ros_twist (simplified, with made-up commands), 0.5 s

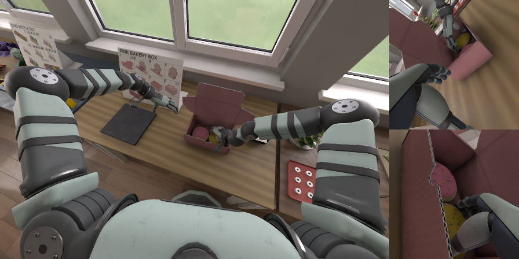R 467 -67 27, 1 1 -100, 87 49 1, 81, tips 12 -11 103, 18 88 104, 3 90 105, -11 88 102. L 538 215 131, 1 -4 -100, -4 100 -4, 81, tips 13 20 98, 17 -98 99, 3 -99 100, -10 -99 97. Base. Head 7 58. Camera 123 9 662, 52 7 -85, 12 -99 0

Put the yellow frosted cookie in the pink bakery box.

right_twist: {linear: {x: -0.001, y: 0.000, z: -0.001}, angular: {x: 0.00, y: 0.00, z: 0.00}}
right_gripper: {position: 0.081}
right_thumb: {thumb_x: 0.001, thumb_y: -0.028, thumb_z: -0.008}
right_index: {index_x: 0.002, index_y: 0.012, index_z: -0.005}
right_middle: {middle_x: -0.002, middle_y: 0.017, middle_z: -0.004}
right_ring: {ring_x: -0.001, ring_y: 0.010, ring_z: -0.002}
left_twist: {linear: {x: 0.000, y: 0.000, z: 0.000}, angular: {x: 0.00, y: 0.00, z: 0.00}}
left_gripper: {position: 0.081}
left_thumb: {thumb_x: 0.000, thumb_y: 0.000, thumb_z: 0.000}
left_index: {index_x: 0.000, index_y: 0.000, index_z: 0.000}
left_middle: {middle_x: 0.000, middle_y: 0.000, middle_z: 0.000}
left_ring: {ring_x: 0.000, ring_y: 0.000, ring_z: 0.000}
cmd_vel: {linear: {x: 0.000, y: 0.000}, angular: {z: 0.000}}
head: {pan: 0.00, tilt: 0.00}
